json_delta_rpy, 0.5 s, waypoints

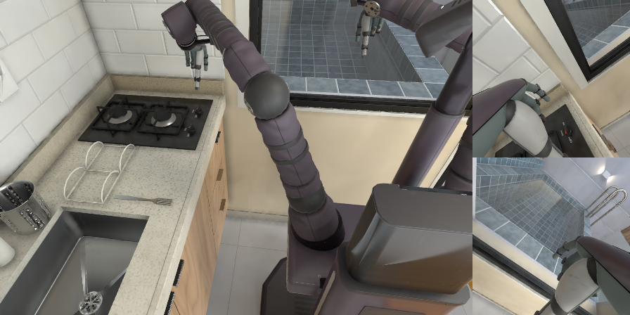R 526 32 551, 0 0 -100, 100 0 0, 82, tips 15 -25 137, 15 109 141, 6 35 80, -9 32 70, -22 32 63. L 398 568 478, 0 0 -100, -100 0 0, 82, tips 15 25 137, 15 -109 141, 7 -36 86, -9 -32 80, -24 -28 82. Camera -511 302 983, 71 12 -69, 14 -99 -2

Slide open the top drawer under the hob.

{"right": {"position": {"x": -1.7, "y": 8.3, "z": -5.9}, "rotation": {"roll": 1.0, "pitch": 0.0, "yaw": 0.0}, "grip": 0.56, "thumb": {"thumb_x": 0.0, "thumb_y": 13.0, "thumb_z": 2.0}, "index": {"index_x": 0.0, "index_y": -12.0, "index_z": 0.0}, "middle": {"middle_x": 0.0, "middle_y": 0.0, "middle_z": -0.1}, "ring": {"ring_x": 0.0, "ring_y": 0.0, "ring_z": -0.1}, "little": {"little_x": 0.0, "little_y": 0.0, "little_z": -0.1}}, "left": {"position": {"x": 0.1, "y": 0.0, "z": 0.0}, "rotation": {"roll": 0.1, "pitch": 0.0, "yaw": 0.0}, "grip": 0.55, "thumb": {"thumb_x": 0.0, "thumb_y": -13.8, "thumb_z": 1.9}, "index": {"index_x": -0.2, "index_y": 12.0, "index_z": 0.0}, "middle": {"middle_x": 0.0, "middle_y": 1.0, "middle_z": -6.0}, "ring": {"ring_x": 0.0, "ring_y": 0.0, "ring_z": -9.0}, "little": {"little_x": 1.6, "little_y": -3.4, "little_z": -19.4}}}
